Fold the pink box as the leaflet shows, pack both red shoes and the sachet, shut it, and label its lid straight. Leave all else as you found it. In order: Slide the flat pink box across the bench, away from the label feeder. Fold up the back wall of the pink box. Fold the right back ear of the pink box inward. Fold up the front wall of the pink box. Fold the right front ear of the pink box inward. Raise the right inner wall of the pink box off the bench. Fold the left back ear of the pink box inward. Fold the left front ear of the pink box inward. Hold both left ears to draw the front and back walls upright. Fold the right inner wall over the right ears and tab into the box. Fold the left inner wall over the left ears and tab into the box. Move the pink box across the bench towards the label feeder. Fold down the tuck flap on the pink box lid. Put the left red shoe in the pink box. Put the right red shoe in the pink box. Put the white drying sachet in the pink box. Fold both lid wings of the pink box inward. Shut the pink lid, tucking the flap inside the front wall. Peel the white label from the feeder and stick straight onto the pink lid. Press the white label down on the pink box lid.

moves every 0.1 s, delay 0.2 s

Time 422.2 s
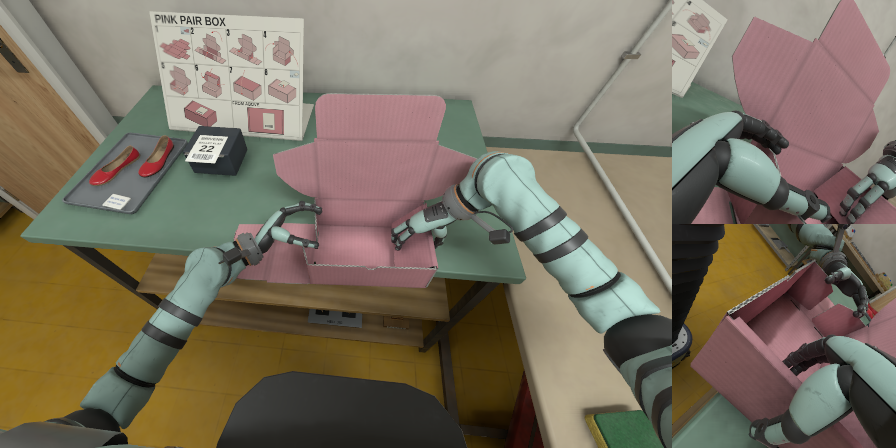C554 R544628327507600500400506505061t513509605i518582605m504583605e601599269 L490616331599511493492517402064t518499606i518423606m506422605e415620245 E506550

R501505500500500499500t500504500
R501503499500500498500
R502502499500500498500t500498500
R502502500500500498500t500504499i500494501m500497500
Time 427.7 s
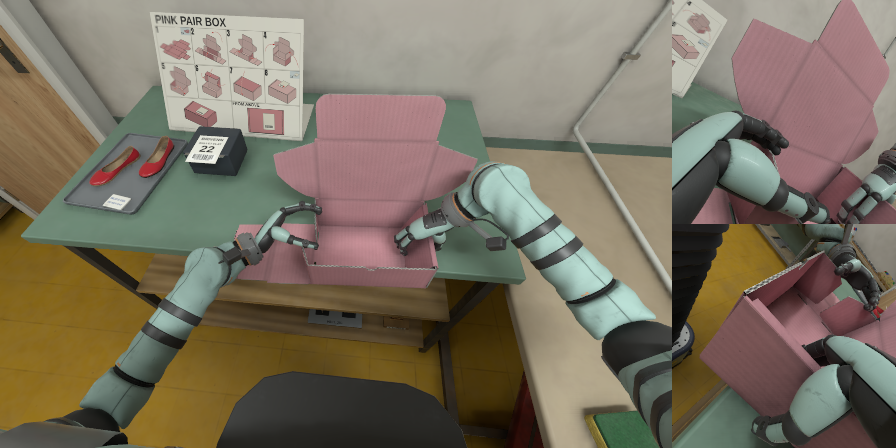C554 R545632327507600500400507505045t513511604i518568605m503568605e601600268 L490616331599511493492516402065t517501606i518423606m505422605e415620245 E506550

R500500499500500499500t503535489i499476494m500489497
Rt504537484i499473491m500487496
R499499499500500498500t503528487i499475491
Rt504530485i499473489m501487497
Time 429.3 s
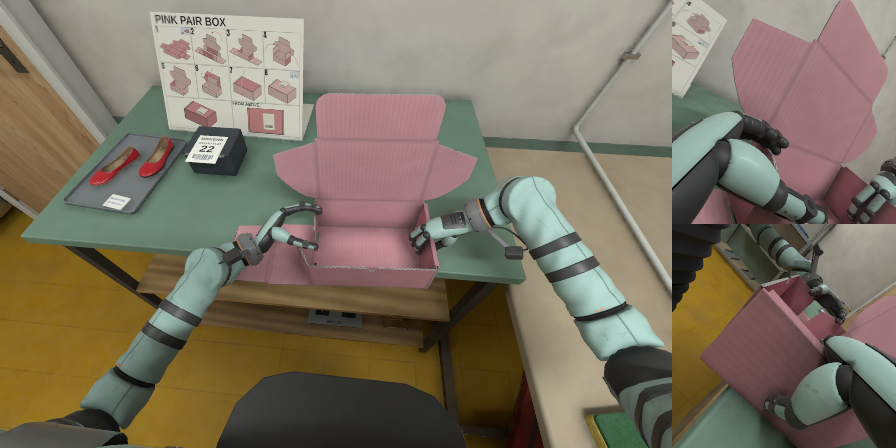C554 R547632327480598501402480505003t513531603i518547604m503548603e601604261 L490616331599511494492517402066t514501606i518423606m505422605e415620245 E506550

R498499499499500486500t504532480i498477488m502489494 Lt499500500
R499499500499500484500i498475487m502487493
R499499500500500487500
R499499499
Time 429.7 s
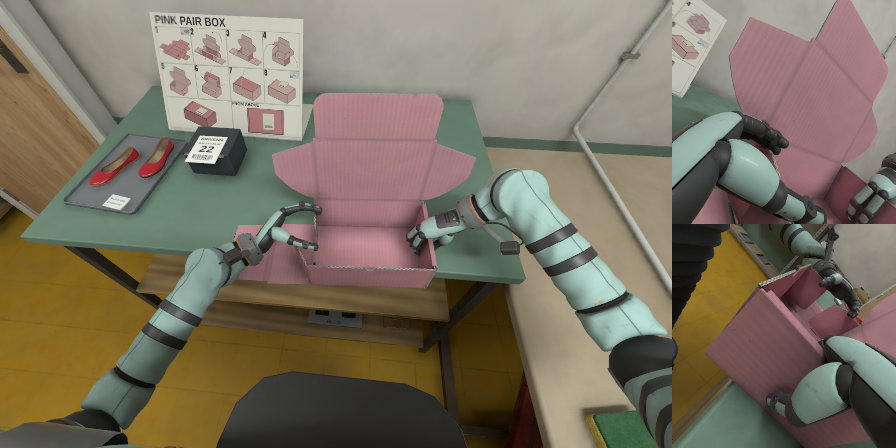C554 R547632327496600500400496505003t514534602i518550605m503550604e602601264 L490616331599511494492517402066t514502606i518423606m505422605e415621245 E506550

R499500499500500500500
hold
R500500499500500501500i499478488
hold
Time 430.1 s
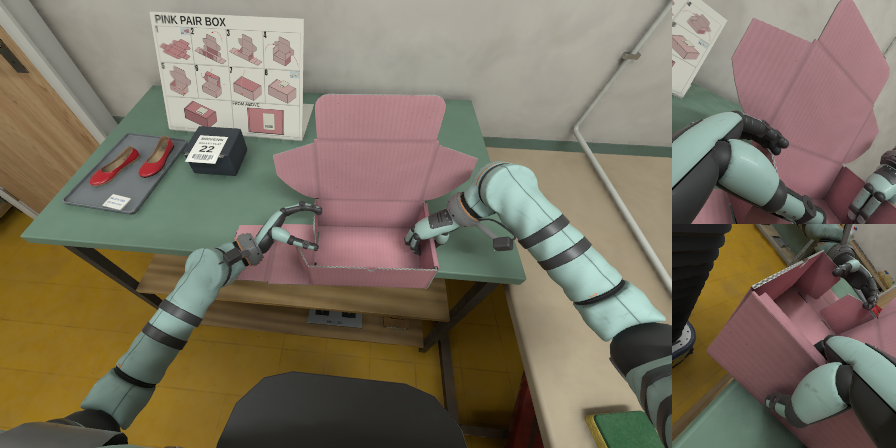C554 R547632327506600500400506505003t513533603i517548604m505549603e602599267 L490616331599511494492517402066t513501606i518423606m505422605e415621245 E506550

hold
Rt503528484i499482491m499490495
Rt501522489i499486494m499492496 Lt499501499i500498500m498498500
R499501499t501517492i499490496m499494497 Lt499503499i500495500m498496500
R499505500t500514494i500492497 Li500494500m498495500
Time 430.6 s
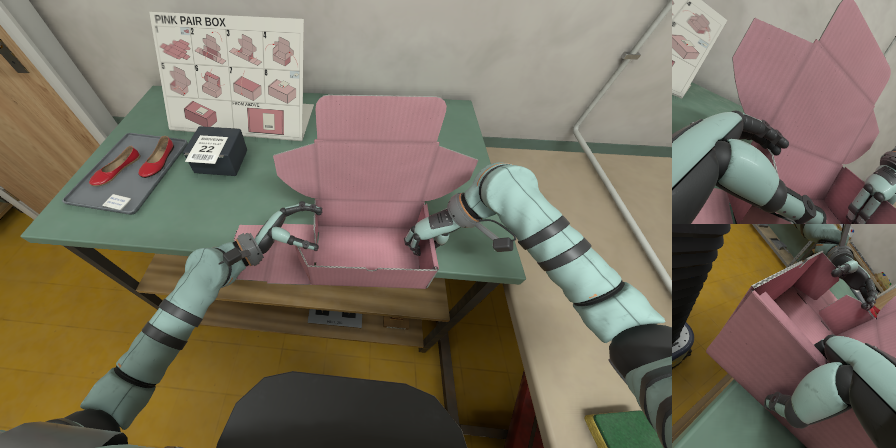C554 R547632327505600500400505505003t514533603i518548604m505549603e602599266 L490616331599511494492517402066t513501606i518423606m505422605e415621245 E506550

R500508499500499499500t500513495i500493497m499496498 Li500496500m498495500
R500512499500499498500t500512496i500495498 Lt500502499m498495500
R500515500499500498500t501512496i500494498m500500502 Lt500502499
R500514500499500498500 L500500501
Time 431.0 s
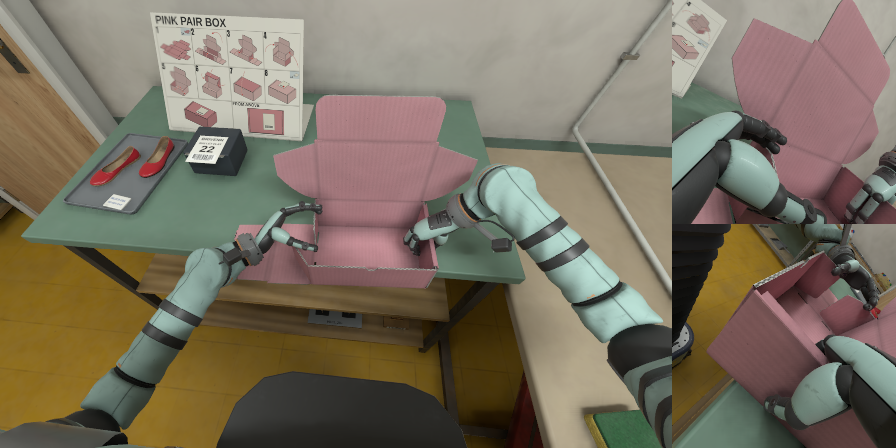C554 R547633327506600500400506504004t513531603i518548604m504548602e602600267 L491616331599511494492517402073t513503605i518417606m504419605e415621246 E506550

R501516499t502512496i500495499 L501500501
L503499502
R502512500499500499500t502511496e495507496 L505498502
R502507500499500498500i499496498 L506497502m498499500
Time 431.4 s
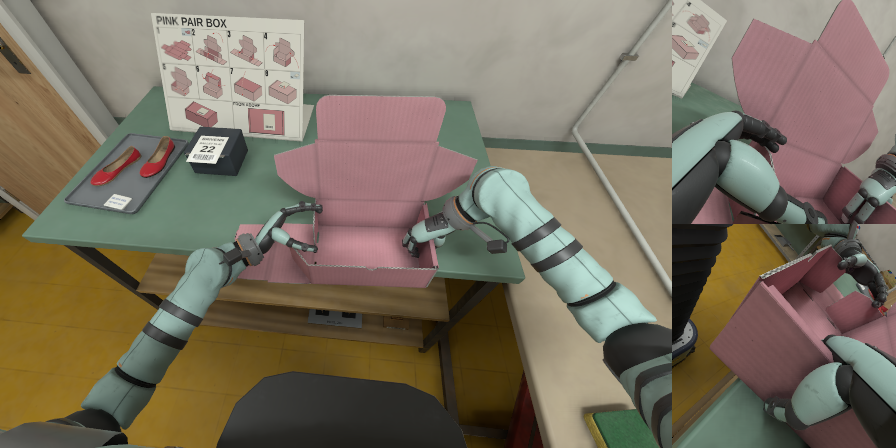C554 R546635328508600500400508505005t512530604i518547604m504549604e601600268 L491616331599511494492517402075t513505604i518417606m504417605e415621246 E506550

R501504499500500498500 L502492501t500499501
R501504499500500499500 L492481499m500501500
L479476496t500499500
L465486494
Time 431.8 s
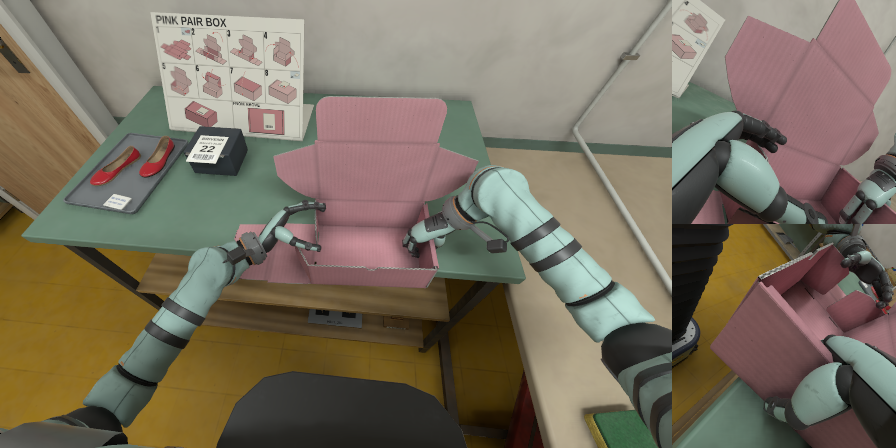C554 R547635327510600500401510505005t513531603i517548604m504549604e601600267 L492615331599511494492517402076t513505604i518417606m502416605e415620246 E506550

L463496494m501501500
L480499496
L495499498
hold
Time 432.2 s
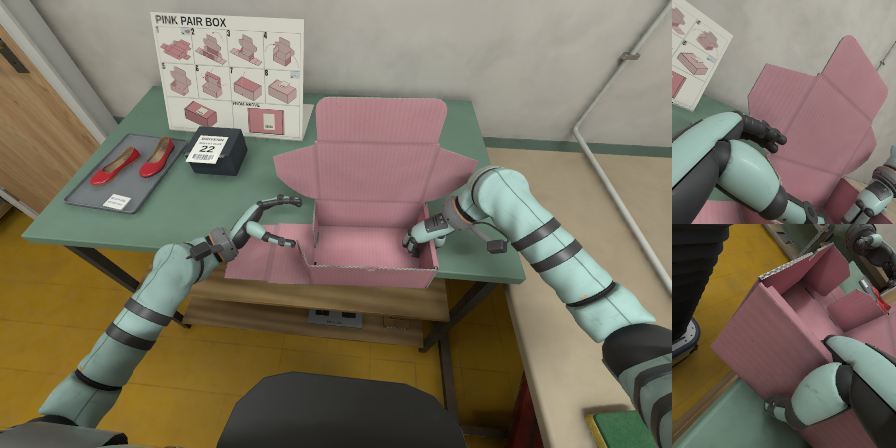C554 R547635327510600500401510505005t513531603i517548604m504549604e601600267 L479609329599511494492516402074t513504604i518417606m503417605e405616243 E506550

hold
L500502501498499504500t500498500
L498506502495499508500t500493501i500503501m500502500
L497508502494498510500t500499500i500501500m500501500
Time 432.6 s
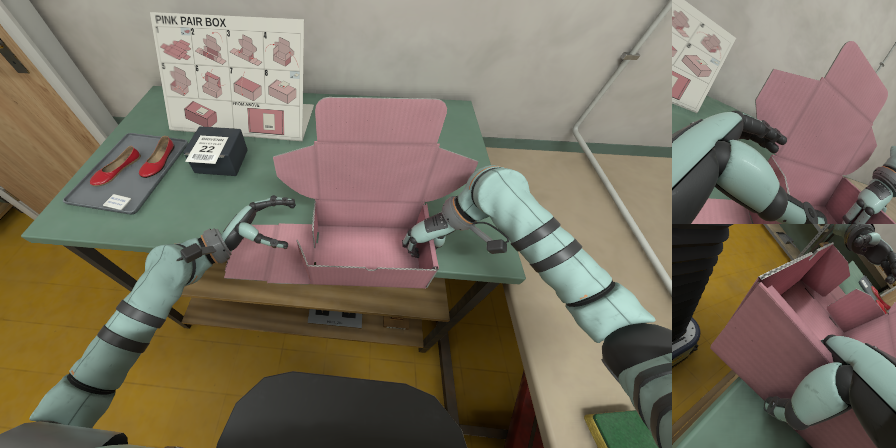C554 R547635327510600500401510505005t513531603i517548604m504549604e601600267 L478609329599511494492517402074t513504604i518417606m503417605e405616242 E506550

L498508501494498510500t500501500m500501500
L500508501494498510500i500500499
L502509501495498510500
L508511500496499507500
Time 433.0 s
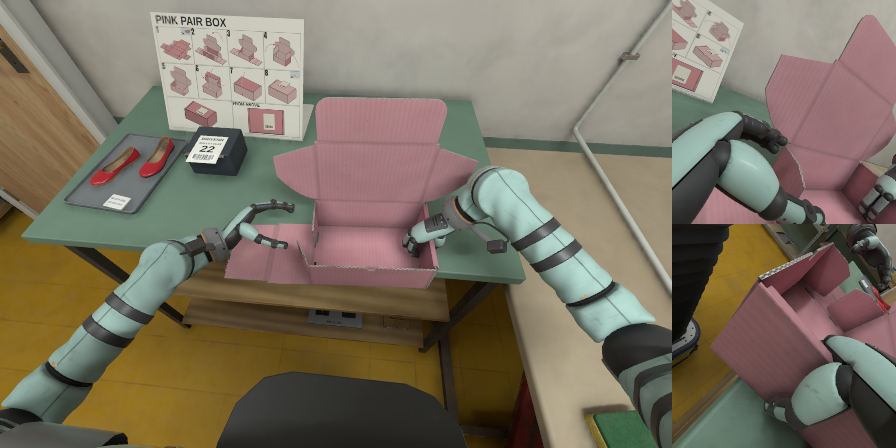C554 R547635327510600500401510505005t513531603i517548604m504549604e601600267 L477613330597523495493507401070t513501605i518419606m503418605e396610246 E506550

L515512500497499504500
L515508500
L513504499500500501500
L510502499
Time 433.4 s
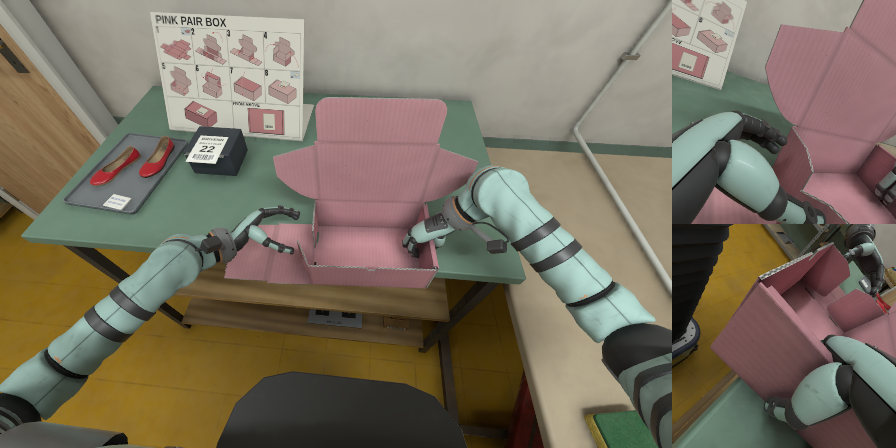C554 R547635327510600500401510505005t513531603i517548604m504549604e601600267 L480619330594533495495500400072t513503604i518419605m503418605e395609249 E506550

L508501499
L508500499
L509499499
L508499499
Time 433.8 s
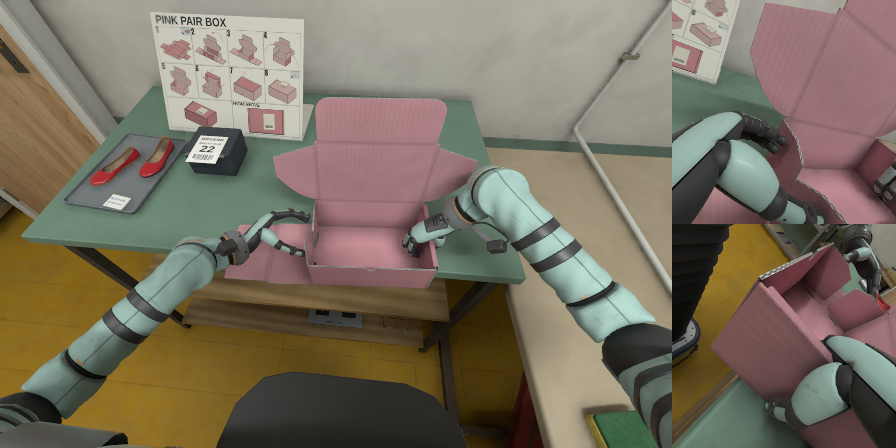C554 R547635327510600500401510505005t513531603i517548604m504549604e601600267 L485621330594534495495500400072t513503604i518419605m503418605e399611250 E506550

L503498499
Rt501509497i500495499 L478494501e483488498
L456489502e465475495
L466491501
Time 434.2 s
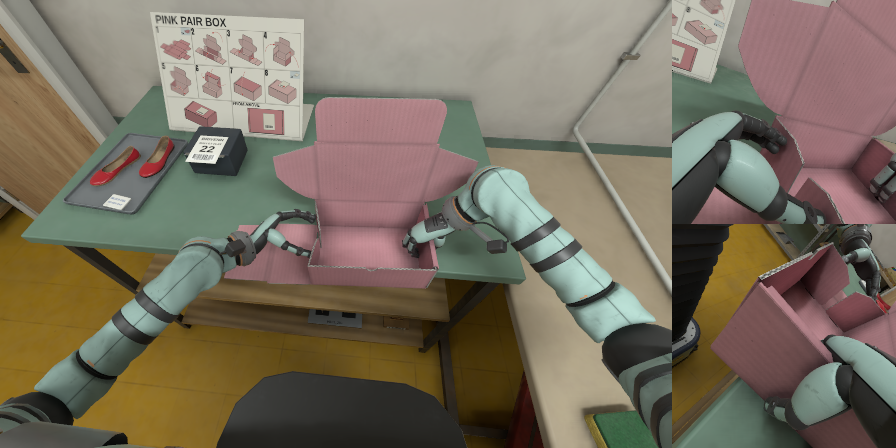C554 R547635327510600500401510505005t513531603i517548604m504549604e601600267 L487620330594534495495500400072t513503604i518419605m503418605e401613250 E506550

Rt501510497i500494498m500498499 L488496500
hold
hold
hold
